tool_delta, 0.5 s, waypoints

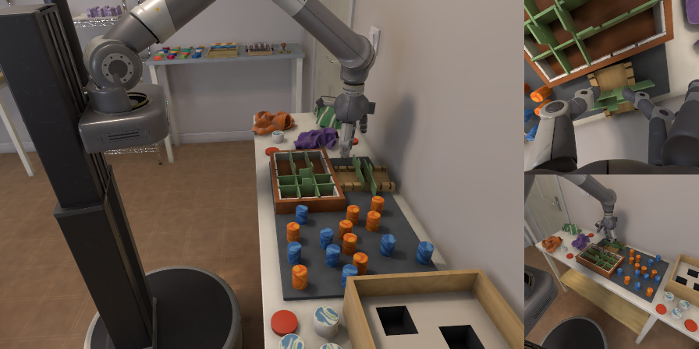R 242 502 942, 0 100 0, 38 1 92, 37, tips 0 -32 176, 30 124 157, 0 29 178, -30 125 157. Camera 1453, -2 53 85, 100 4 0

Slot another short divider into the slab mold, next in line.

R465530512500499460501t500500500i500500500m500499500r500500500
